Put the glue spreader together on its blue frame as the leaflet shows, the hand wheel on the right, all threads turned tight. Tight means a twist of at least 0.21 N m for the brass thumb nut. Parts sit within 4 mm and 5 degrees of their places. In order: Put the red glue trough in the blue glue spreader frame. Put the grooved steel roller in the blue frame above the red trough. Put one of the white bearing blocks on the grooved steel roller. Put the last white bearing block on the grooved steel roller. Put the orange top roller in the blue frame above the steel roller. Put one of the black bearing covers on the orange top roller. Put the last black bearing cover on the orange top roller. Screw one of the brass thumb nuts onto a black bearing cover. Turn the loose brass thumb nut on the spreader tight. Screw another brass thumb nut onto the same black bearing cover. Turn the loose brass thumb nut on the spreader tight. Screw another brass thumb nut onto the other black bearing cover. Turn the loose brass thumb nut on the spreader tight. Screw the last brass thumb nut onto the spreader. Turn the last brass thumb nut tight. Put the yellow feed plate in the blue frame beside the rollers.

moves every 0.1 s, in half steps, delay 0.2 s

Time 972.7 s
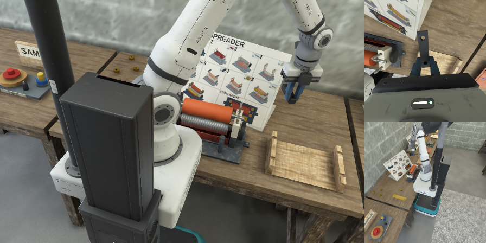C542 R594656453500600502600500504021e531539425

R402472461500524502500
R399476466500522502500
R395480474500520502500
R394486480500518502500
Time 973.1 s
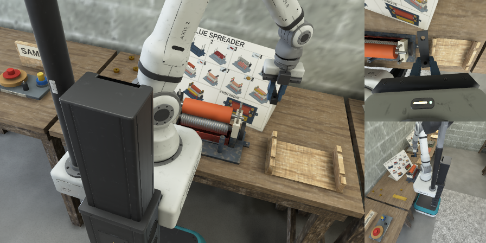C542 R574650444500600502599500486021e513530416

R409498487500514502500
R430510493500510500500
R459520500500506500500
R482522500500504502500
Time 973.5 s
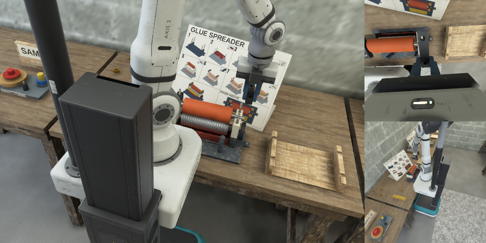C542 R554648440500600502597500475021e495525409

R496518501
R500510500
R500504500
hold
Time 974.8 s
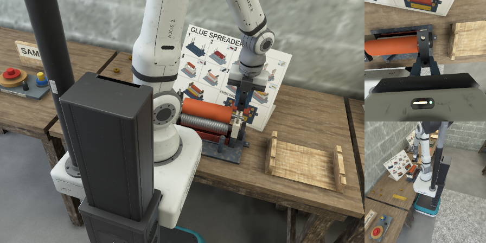C542 R551656440500600500596500472021e499526411

R500516500
R500516500
R500518500
R500522500
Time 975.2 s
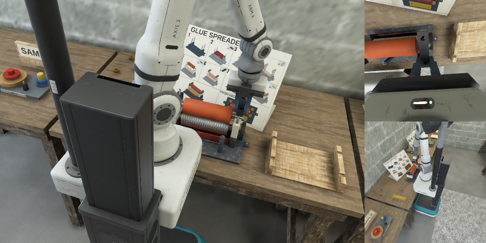C542 R551661440500600501596500472021e503527414

R500528500
R500532500
R500528500
R500522500
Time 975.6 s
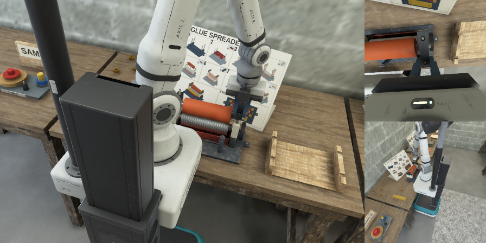C542 R551666440500600501596500472021e508528416

R500514500
R500508500
R500504500
hold
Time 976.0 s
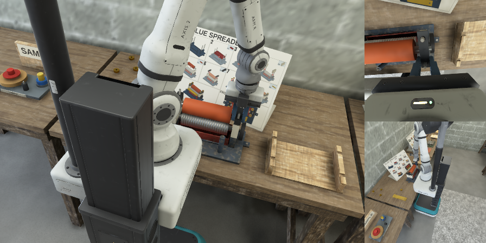C542 R551671440500600501596500472021e512530419

hold
R500500500
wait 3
R500500500500500500510
R500500500500500500508
hold
hold
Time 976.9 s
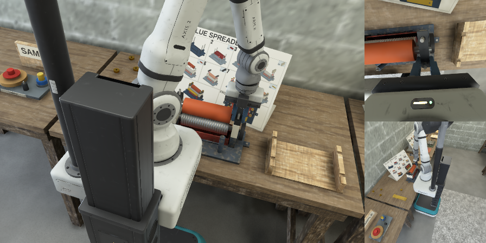C542 R551671440500600500596500472021e513530419

hold
hold
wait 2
R500486500
R500470498500502500519
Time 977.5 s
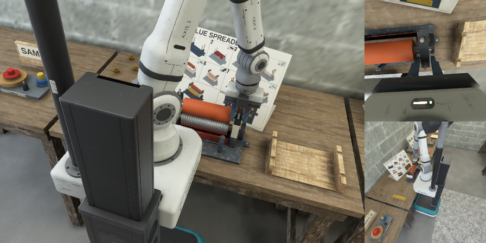C542 R551671440500600501596500472029e513530419

R500448498
R495434505500498500500
R475438532500484500500
R448458561500472500500
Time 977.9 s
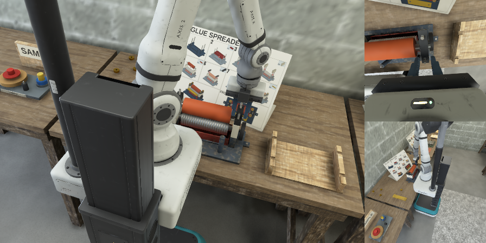C542 R551664440500600501596500472033e507528416

R432482580500462500500
R429500587500456500500
R426512589500452500500
R426516591502450502500
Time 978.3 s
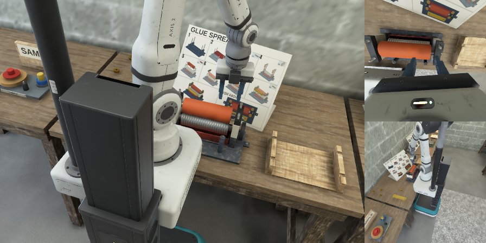C542 R539656455501600500600499496048e495526414

R426518591502446502500
R426520589502442502500
R426522589502440502500
R426524589502440502500
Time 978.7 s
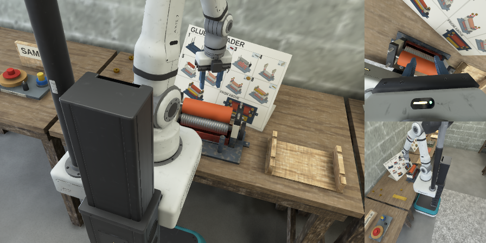C542 R526659470501600500596499528048e495527420

R426524589502438500500
R426524589500436500500
R424526588500436500500
R426528589500434502500
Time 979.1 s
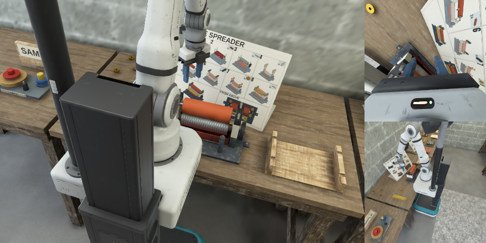C542 R511664488501600500575499566048e495530433

R426528589502434502500
R427528587502434502500
R427530587502436500500
R429530587500436500500
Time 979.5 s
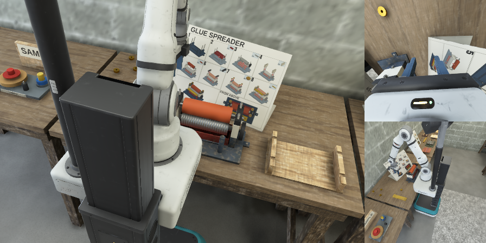C542 R494670508500600500533500594048e489537452

R429532587500438500500
R429532587502438502500
R429534587502440502500
R429534587502444500500
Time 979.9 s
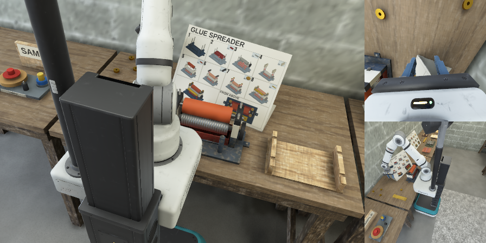C542 R481675523501600500495501600048e484543462

R429538585500446500500
R429538583500450500500
R432542582502452500500
R435546578502456500500
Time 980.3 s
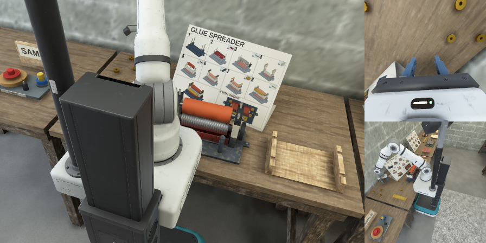C542 R465683543501600499453501588048e474558478

R446548564502466500500
R461546549500476500500
R480540526502486502500
R492532511502492502500
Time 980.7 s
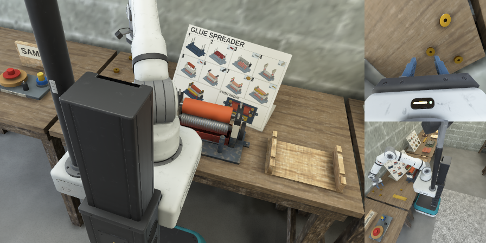C542 R454692556501600500432501573048e468572488

R500520502
R500512500
hold
hold
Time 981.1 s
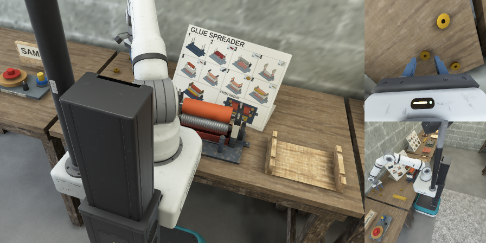C542 R453697558500600500429500571048e467576490

hold
hold
R495510495
R492520490
R494522491
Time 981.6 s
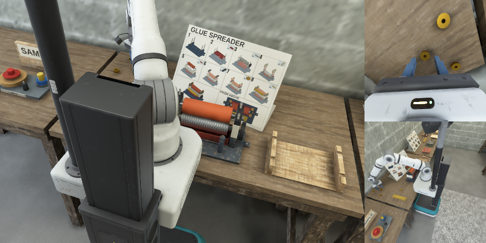C542 R453698558500600500429500571048e467576490

R499514496
R500508498
hold
hold
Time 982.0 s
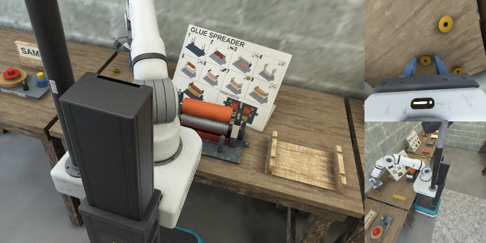C542 R452701556500600500429500571048e466578491

R500500500500500500468
hold
hold
R500498500
hold
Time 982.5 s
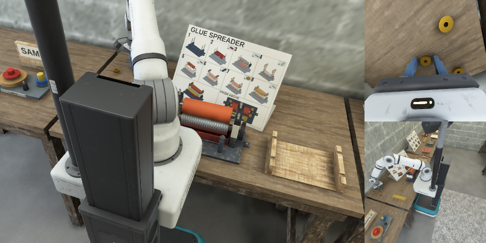C542 R452702556500600500429500571035e466578491

hold
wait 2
R500486500
R502470498
R513452486500492500500
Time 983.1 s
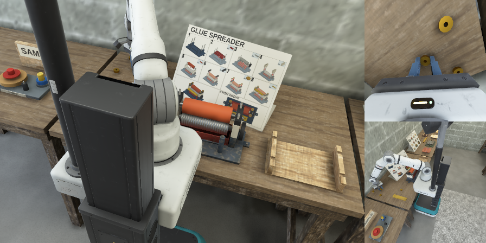C542 R452702556500600500429500571025e466578491

R526442473498482500500
R546438455498470500500
R562442437500462500500
R571446427500456500500
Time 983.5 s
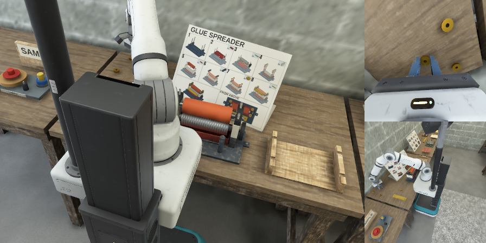C542 R454693554500600500425500567025e468571487

R573450425500452498500
R575454426498448498500
R575456424498444498500
R575458424498442500500
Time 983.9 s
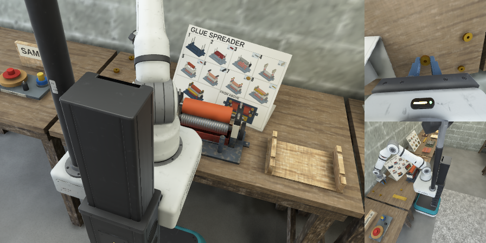C542 R470681539500600501407500537025e478553473

R575458424498440500500
R577460424498438500500
R577462424498438498500
R578462422500436498500
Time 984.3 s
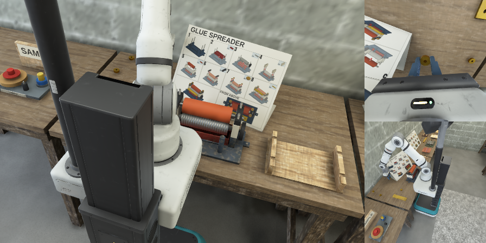C542 R485672523500600500400500497025e486542460

R578462422500434500500
R578464422498434500500
R578466422498436498500
R578466422498436498500
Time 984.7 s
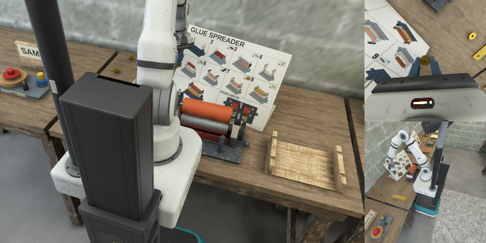C542 R499666509500600501409500458025e491536449

R578466422498436498500
R580466423498438500500
R580468423498438500500
R580470421498440498500
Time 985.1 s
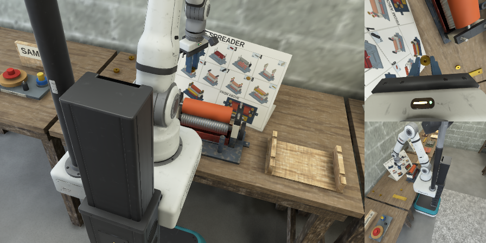C542 R515659493500600500437500422025e495530435

R580470421500442498500
R580472421498446500500
R582474421498448500500
R584478422498452498500
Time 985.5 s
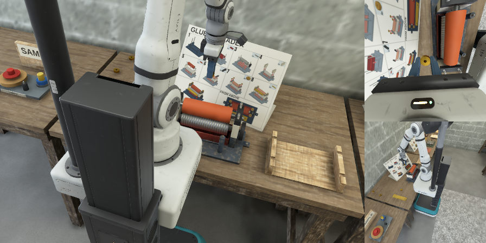C542 R531653477500600500475500403025e496527422

R582482423498456498500
R569494433498464498500
R554506448498474500500
R533516468498484500500
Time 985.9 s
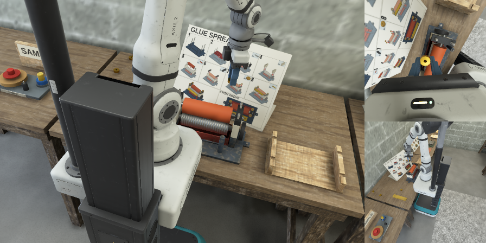C542 R547648461500600500509500400025e497526415

R517520485500492500500
R507518497500496498500
R502510500
R500504500
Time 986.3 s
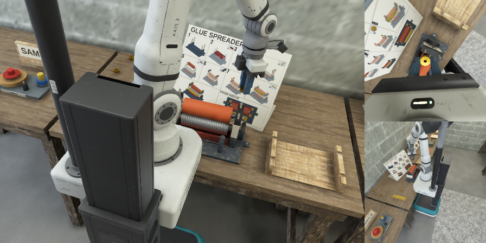C542 R554651454500600500522500403025e500527415

R500502500
hold
hold
hold
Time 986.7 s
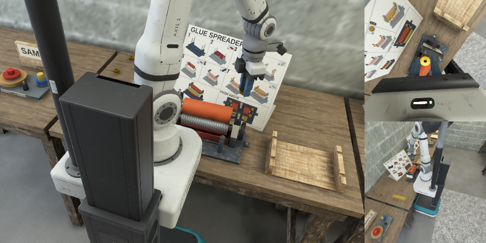C542 R555652454501600500523500403025e501527416

R502508500500500502500
R502520500
R502532500
R500536500
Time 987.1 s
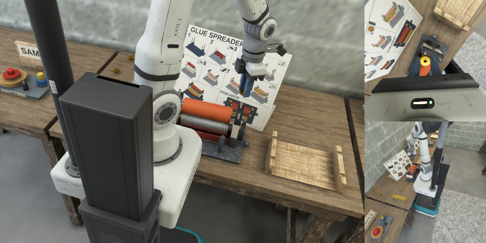C542 R555654454500600500523500403025e502527416

R500530500
R500524500
R500518500
R500516498
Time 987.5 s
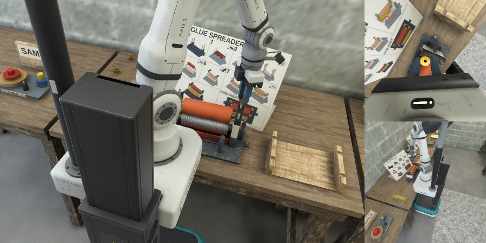C542 R555660454500600500523500403025e507529420

R500516498
R500516500
R500514500
R500512500
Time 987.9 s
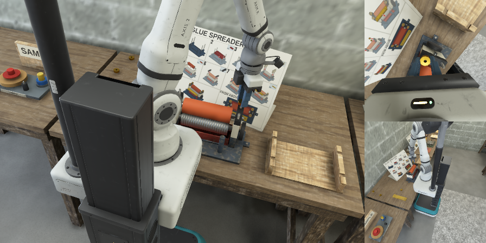C542 R555664454500600500523500403025e510530422

R500508500
R500504500
hold
hold
R500502500500548500500
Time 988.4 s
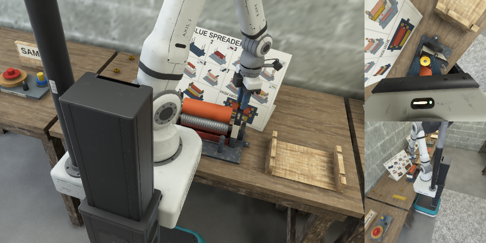C542 R555666454500600500523500403025e512531423

R500502500500596500500
R500502500500622500500
R500502500500624500500
R500502500500624500500
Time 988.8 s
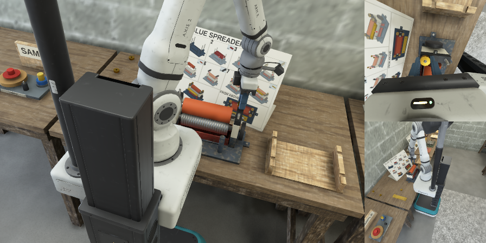C542 R555666454500600500481500402025e512531423

R500502500500624500500
R500502500500624500500
R500502500500624500500
R502502500500624500500
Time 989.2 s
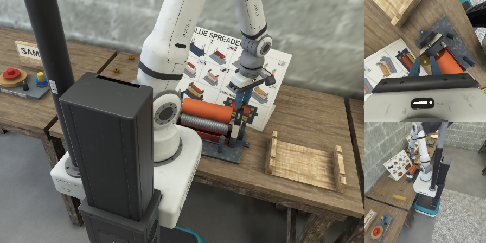C542 R555666454500600500413500451025e512531423

R502502500500624500500
R502502500500624500500
R502502500500624500500
R502502500500624500500
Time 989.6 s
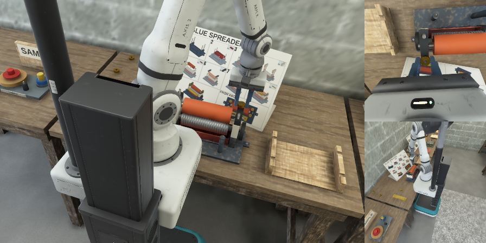C542 R555666454500600500406500534025e512531423

R502502500500624500500
R502502500500624500500
R502502500500624500500
R502502500500624500500
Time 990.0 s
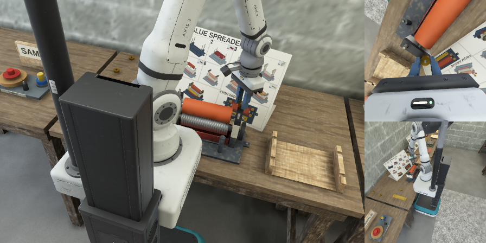C542 R555666454500600500476500597025e512531423

R502502500500624500500
R502502500500624500500
R502502500500624500500
R502502500500624500500
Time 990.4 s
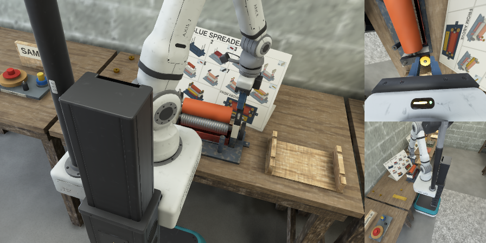C542 R555666454500600500549500587025e512531423

R502502498500624500500
R502502498500624500500
R502502498500624500500
R502500498500624500500
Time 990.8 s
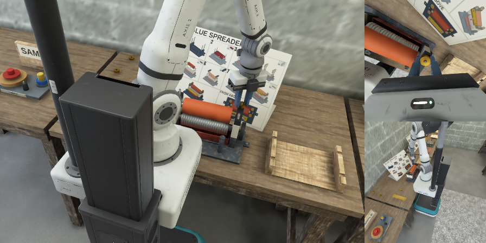C542 R555666454500600500598500519025e512531423

R500502498500618500510
R500502500500578500509
R500500500500526500500
R500498500500460500500
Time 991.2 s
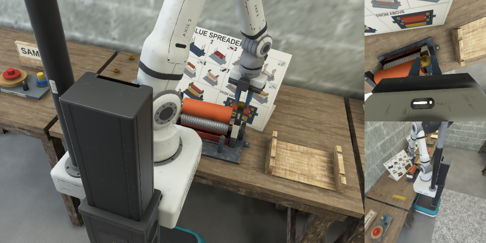C542 R555666454500600500581500441030e512531423

R500500500500412500500
R500500500500386500500
R500500500500380500500
R500500500500380500500
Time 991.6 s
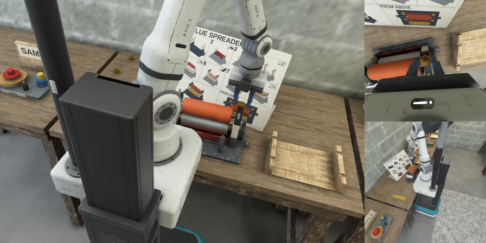C542 R555666454499600500596500471034e512531423

R500500500500380500500
R500500500500380500500
R500500500500380500500
R500500498500380500500
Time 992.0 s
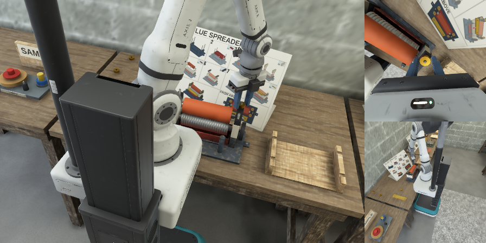C542 R555666454500600500585500553034e512531423

R500500500500380500500
R500498500500380502500
R500498500500380502500
R500500500500380500500
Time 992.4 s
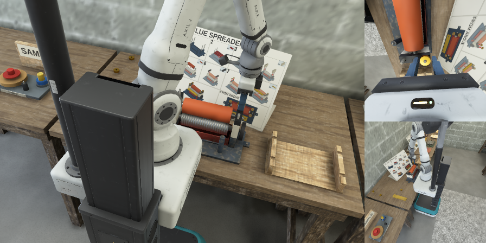C542 R555666454500600500516500599034e512531423

R500500500502382500500
R500500500500380500500
R500500500500380500500
R500500500500380500500
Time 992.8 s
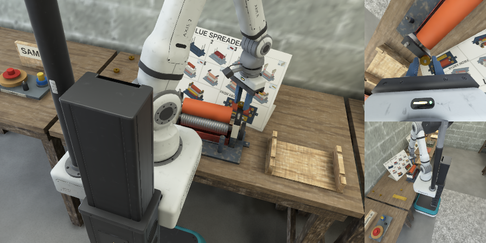C542 R555666454499600500437500578034e512531423

R500500500500380500500
R500500500500380500500
R500500500500380500500
R500500500500382500500
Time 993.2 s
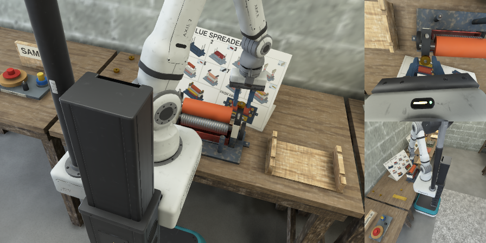C542 R555666454500600500400500503034e512531423

R500500500500380500500
R500500500500380500500
R500500500500380500500
R500498500502380500500
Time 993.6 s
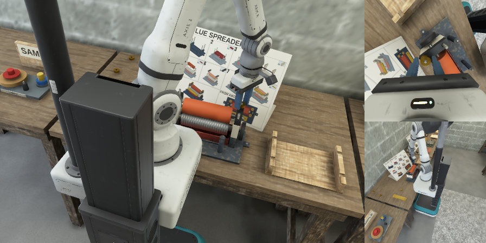C542 R555666454500600499431499427034e512531424

R500498498502388500482
R500500498500426500500
R500500500500468500500
hold
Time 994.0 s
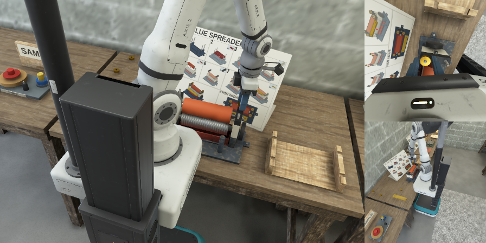C542 R555666454500600500504500400034e512531423

hold
hold
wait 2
R500500500500548500500
R500500500500594500500
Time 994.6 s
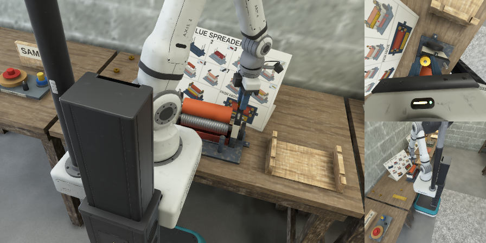C542 R555666454499600500511500401026e512531423

R500500500500618500500
R500500500498620500500
R500500500498620500500
R500500500500620500500
